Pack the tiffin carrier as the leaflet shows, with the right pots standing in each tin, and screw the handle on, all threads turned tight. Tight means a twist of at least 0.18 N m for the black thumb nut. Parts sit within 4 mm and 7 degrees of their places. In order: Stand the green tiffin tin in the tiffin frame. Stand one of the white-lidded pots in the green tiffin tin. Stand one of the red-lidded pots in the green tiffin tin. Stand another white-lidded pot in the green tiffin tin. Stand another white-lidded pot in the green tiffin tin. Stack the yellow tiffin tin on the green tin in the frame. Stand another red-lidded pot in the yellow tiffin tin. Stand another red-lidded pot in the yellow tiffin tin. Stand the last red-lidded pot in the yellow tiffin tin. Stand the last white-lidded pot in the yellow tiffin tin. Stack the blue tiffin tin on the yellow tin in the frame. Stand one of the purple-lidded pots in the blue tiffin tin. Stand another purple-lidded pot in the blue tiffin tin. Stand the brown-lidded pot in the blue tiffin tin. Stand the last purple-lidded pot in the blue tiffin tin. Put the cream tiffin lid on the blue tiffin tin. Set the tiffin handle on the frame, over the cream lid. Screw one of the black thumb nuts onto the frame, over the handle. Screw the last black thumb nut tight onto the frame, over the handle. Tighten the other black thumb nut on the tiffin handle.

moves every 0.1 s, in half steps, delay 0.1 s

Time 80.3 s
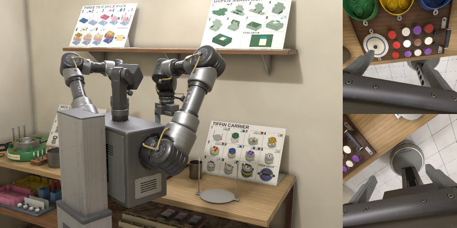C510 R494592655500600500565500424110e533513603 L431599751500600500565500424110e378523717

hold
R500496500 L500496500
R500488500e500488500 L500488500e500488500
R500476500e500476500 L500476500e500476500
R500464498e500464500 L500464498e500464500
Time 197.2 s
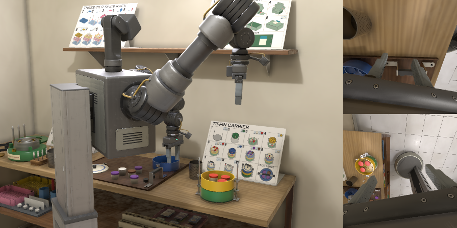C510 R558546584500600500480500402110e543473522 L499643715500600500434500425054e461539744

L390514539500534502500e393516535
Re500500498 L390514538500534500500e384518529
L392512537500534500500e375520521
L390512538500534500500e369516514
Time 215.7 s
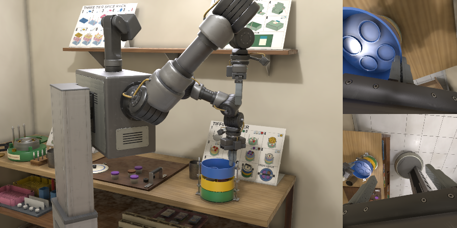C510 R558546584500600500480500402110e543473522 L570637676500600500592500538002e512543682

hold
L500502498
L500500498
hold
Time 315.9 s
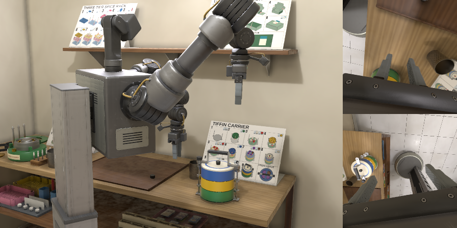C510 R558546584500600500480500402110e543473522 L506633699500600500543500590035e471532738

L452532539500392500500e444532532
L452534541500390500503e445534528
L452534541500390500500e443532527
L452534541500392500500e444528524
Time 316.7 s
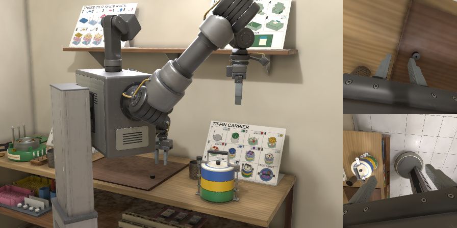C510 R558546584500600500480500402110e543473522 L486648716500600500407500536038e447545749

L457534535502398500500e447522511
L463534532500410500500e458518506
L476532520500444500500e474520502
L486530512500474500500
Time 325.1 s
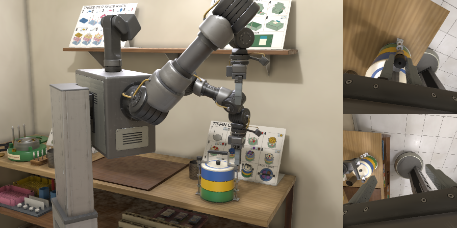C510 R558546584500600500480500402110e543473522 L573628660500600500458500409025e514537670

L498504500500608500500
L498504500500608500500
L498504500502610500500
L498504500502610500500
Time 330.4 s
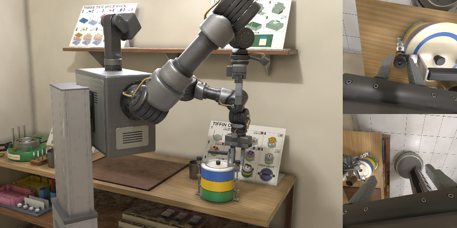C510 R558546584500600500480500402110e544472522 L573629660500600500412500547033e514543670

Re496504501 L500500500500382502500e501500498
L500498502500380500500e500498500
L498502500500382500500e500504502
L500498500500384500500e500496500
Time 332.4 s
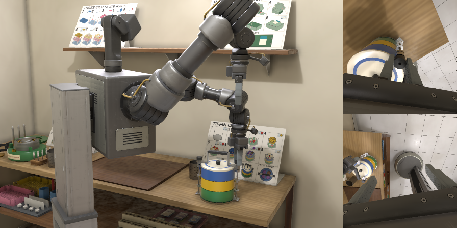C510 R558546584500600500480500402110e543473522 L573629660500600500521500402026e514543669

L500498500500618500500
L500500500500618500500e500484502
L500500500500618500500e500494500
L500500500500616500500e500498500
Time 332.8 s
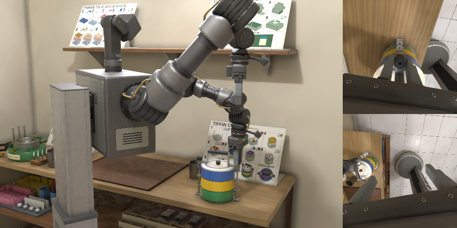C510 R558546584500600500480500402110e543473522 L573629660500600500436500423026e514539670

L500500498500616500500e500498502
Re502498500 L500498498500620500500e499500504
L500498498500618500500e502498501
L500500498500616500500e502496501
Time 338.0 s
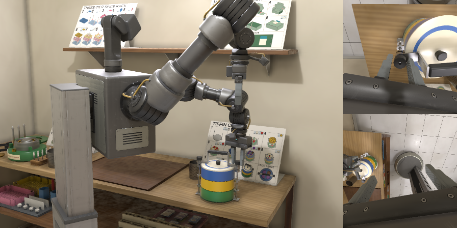C510 R558546584500600500480500402110e543473522 L573629660500600499419500558033e514543669

L498500500500380502500e499496496
L498500500500380502500e501496496
L500498500500384500500e500496502
L500500500500384500500e500502498
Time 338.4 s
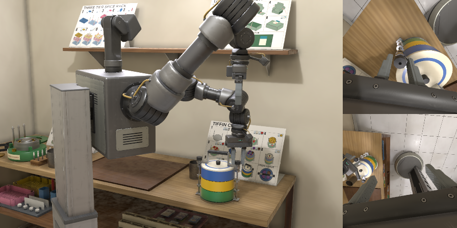C510 R558546584500600500480500402110e543473522 L573629660500600500403500478033e514543669

L498500500500382500500e500504500
L498500499500382500500e500502502
L500500500500382500500e502498501
L500500500500382500500e500498500
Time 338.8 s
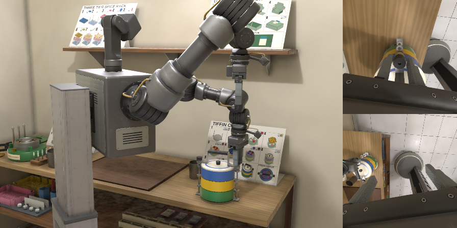C510 R558546584500600500480500402110e543473522 L573629660500600500442500419033e514543669

L500500500500382500500e500502498
L500498500500396500500
L500500500500436500500
hold
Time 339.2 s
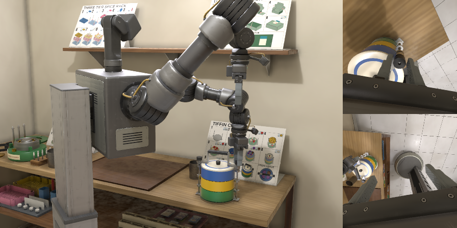C510 R558546584500600500480500402110e543473522 L573629660500600500524500403033e514544668

hold
L498500500500502500467
hold
hold
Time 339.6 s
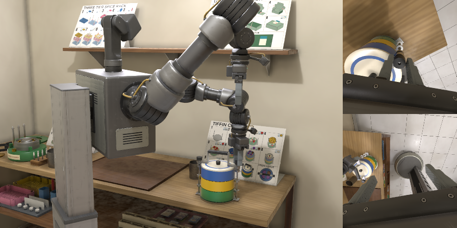C510 R558546584500600500480500402110e543473522 L573629660500600500528500404025e514545668

hold
L500498500500514500500
L500498500500554500500e498482507
L500498500500592500500
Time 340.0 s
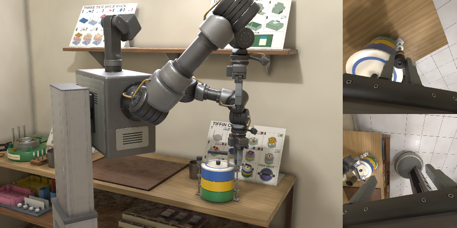C510 R558546584500600500480500402110e543473522 L573629660500600500521500402024e514545668

L500498500500612500500
L500498500500616500500
L500498500500618500500
L500498500500616500500e500490500
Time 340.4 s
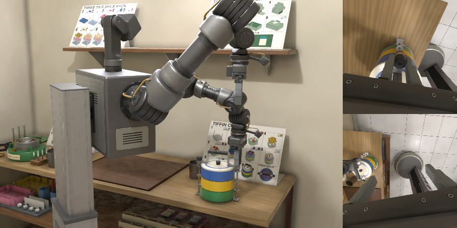C510 R558546584500600500480500402110e543473522 L573629660500600500446500416024e514540670

L500498500500616500500e500496500
L500498500500616500500e497500497
L500498500500616500500e500504498
L500498500500616500500e500504498
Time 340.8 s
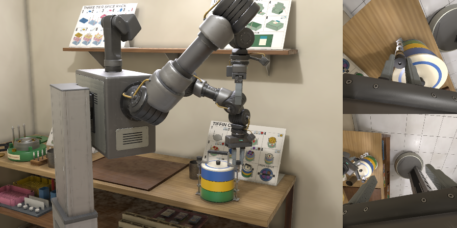C510 R558546584500600500480500402110e543473522 L573629660500600500401500483024e514538670

L500498500500618500500e500504498
L500498500500618500500
L500498500500618500500e500500498
L500498500500616500500e500504498
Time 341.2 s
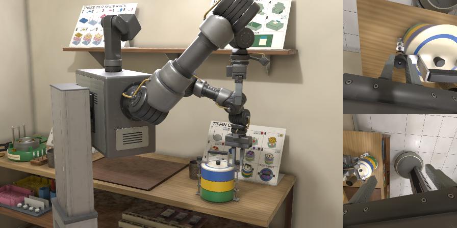C510 R558546584500600500480500402110e543473522 L573629660500600500415500552024e514538670

L500498500500616500500e502502501
L500498500500616500500e500496500
L500498500500618500500e502498501
L500498500500618500500e502498501
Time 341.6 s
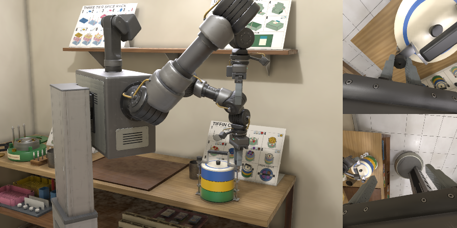C510 R558546584500600500480500402110e543473522 L573629660500600500480500598024e514539670

L500498500500616500500e502498501
L500498500500618500500e497498497
L500498500500616500500e500498500
L500498500500618500500e500498500
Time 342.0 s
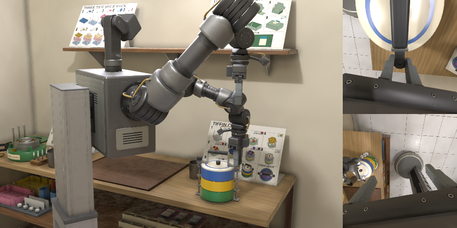C510 R558546584500600500480500402110e543473522 L573629660500600500566500575024e514538670

L500498500500618500500e500498500
L500498500500618500500
L500498500500618500500e500484498
L500498500500618500500
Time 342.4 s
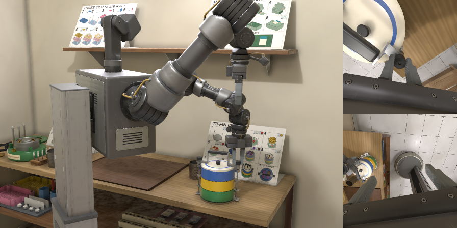C510 R558546584500600500480500402110e543473522 L573629660500600500600500501024e514537670

L500498500500618500500
L500498500500602500500
L500498500500560500500
L500498500500522500500
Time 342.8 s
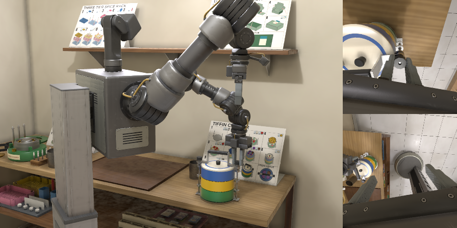C510 R558546584500600500480500402110e543473522 L573629660500600500574500432024e514533669

hold
hold
L500498500500498500510
L500498500500498500509
hold
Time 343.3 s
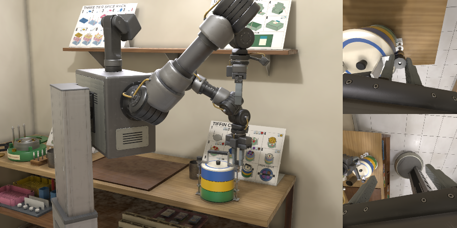C510 R558546584500600500480500402110e543473522 L573629660500600500571500430024e514532669

hold
L500500500500486502500
L500500500500446500500
L500500500500406500500
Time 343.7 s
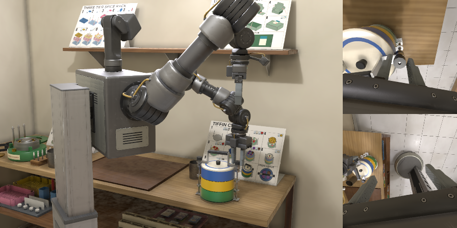C510 R558546584500600500480500402110e543473522 L573629660500600500572500430033e514532669

L500500500500386500500
L498502500500380500500
L498500500500380500500
L498500500500384500500
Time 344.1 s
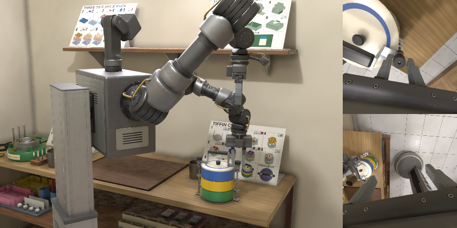C510 R558546584500600500480500402110e543473522 L574629660500600500599500488033e514537670

L500500498500384500500
L500500500500382500500
L500500498500382500500
L498500500500384502500e501506494
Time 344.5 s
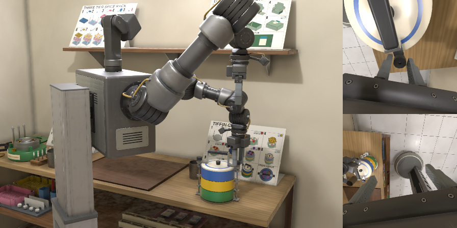C510 R558546584500600500480500402110e543473522 L573629660500600500567500574033e514542669

L498500500500384500500
L500498500500384500500e500498502
L500500500500382500500e500496498
L500500500500382500500e502498500
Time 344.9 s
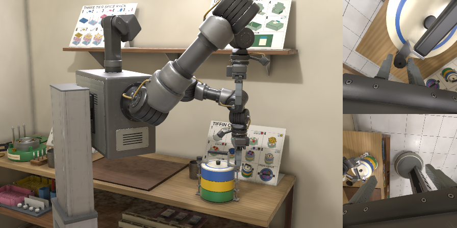C510 R558546584500600500480500402110e543473522 L573629660500600500491500600033e514544669

L500500498500382500500e500502500
L500500500500380500500e500500500
L500500500500382500500e500500500
L500500500500382500500e500498500
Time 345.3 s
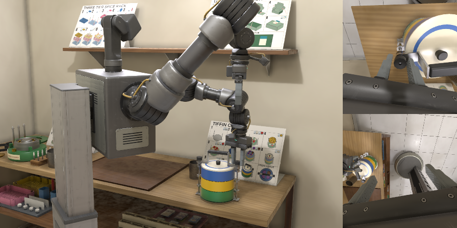C510 R558546584500600500480500402110e543473522 L573629660500600500427500569033e514543669

L498500500500384500500
L498498500500382500500e500504500
L498500500500380500500e500502500
L500500502500382500500e501498498
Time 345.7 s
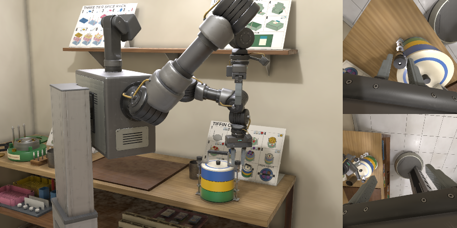C510 R558546584500600500480500402110e543473522 L573629660500600500402500481033e514544669

L500500500500382500500e501500498
L500498500500382500500e500496500
L500500500500382500500e500498498
L500498500500382500500e499498496
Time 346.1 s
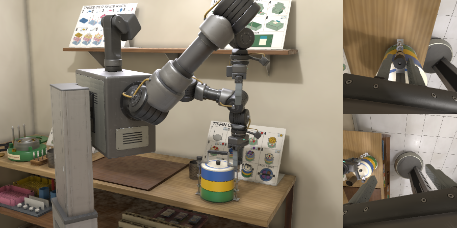C510 R558546584500600500480500402110e543473522 L573630660500600500448500415033e514544669

L500500500498380500500e500502498
L498500500498396500500e500502502
L498500500500438500500
hold
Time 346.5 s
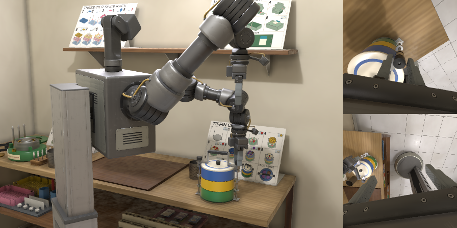C510 R558546584500600500480500402110e543473522 L573629660500600500525500403033e514544668

hold
L500498500500500500467
hold
L500500500
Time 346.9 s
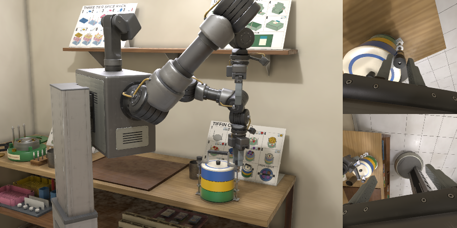C510 R558546584500600500480500402110e543473522 L573629660500600500535500406033e514544668

hold
L500500500500514500500
L500500500500556500500e500484508
L500500500500596500500
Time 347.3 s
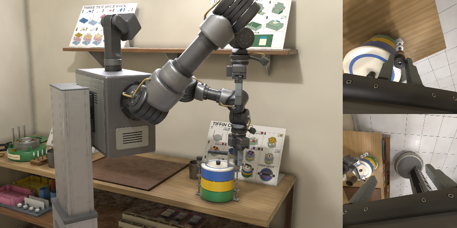C510 R558546584500600500480500402110e543473522 L573629660500600500532500405026e514544668

L500500500500614500500
L500500500500616500500
L500500500500618500500e499486502
L500500500500616500500e500496502
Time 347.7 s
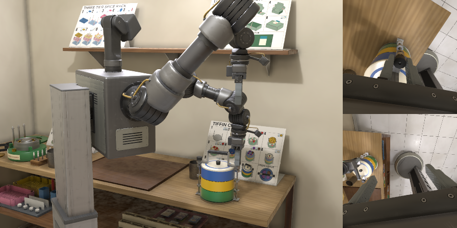C510 R558546584500600500480500402110e543473522 L573629660500600500460500408026e514539670

L500500500500618500500e500498502
L500500500500618500500e498500499
L500500500500618500500e500500500
L500500500500616500500e500504500
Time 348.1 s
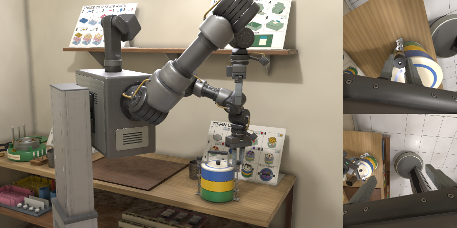C510 R558546584500600500480500402110e543473522 L573629660500600500405500468026e514538670

L500500500500618500500e500502500
L500500500500618500500e500500500
L500500500500616500500e500504498
L500500500500618500500
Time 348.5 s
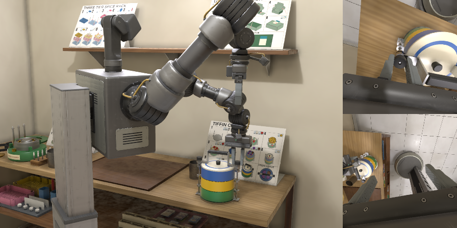C510 R558546584500600500480500402110e543473522 L573629660500600500412500548026e514538670

L500500500500618500500e497500497
L500500500500618500500e500500500
L500500500500616500500e500502500
L500500500500616500500e502502500
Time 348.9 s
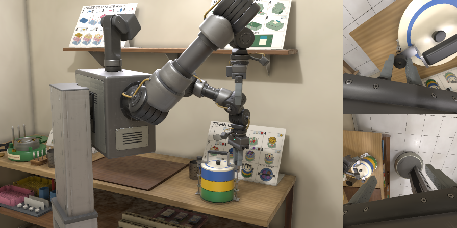C510 R558546584500600500480500402110e543473522 L573629660500600500466500594026e514538670

L500500500500618500500e501504498
L500500500500618500500e501502498
L500500500500618500500e500498498
L500500500500618500500e497498497
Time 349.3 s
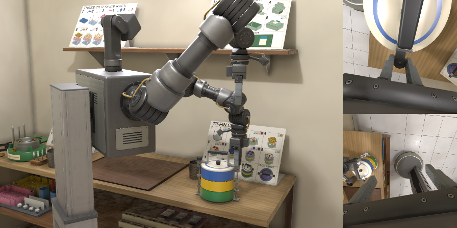C510 R558546584500600500480500402110e543473522 L573629660500600500555500583026e514539670

L500500500500616500500e500500498
L500500500500618500500e500498498
L500500500500620500500
L500500500500618500500
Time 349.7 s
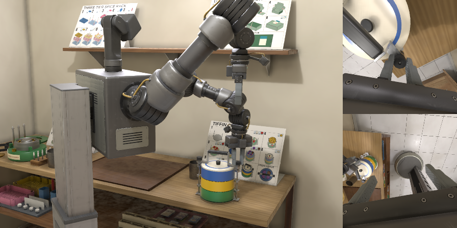C510 R558546584500600500480500402110e543473522 L573629660500600500599500515026e514538670

L500500500500618500500
L500500500500602500500
L500500500500562500500
L500500500500522500500
